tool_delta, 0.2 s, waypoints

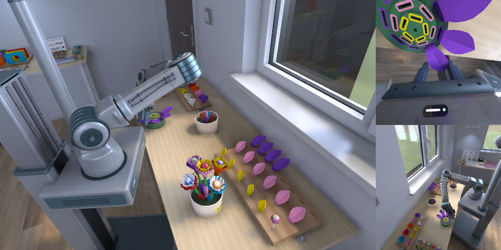R -289 658 961, -22 90 -37, 66 -14 -74, 50. Base. Camera 704, -5 59 81, 100 9 0

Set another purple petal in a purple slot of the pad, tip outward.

R498501494500500500500 B500500500
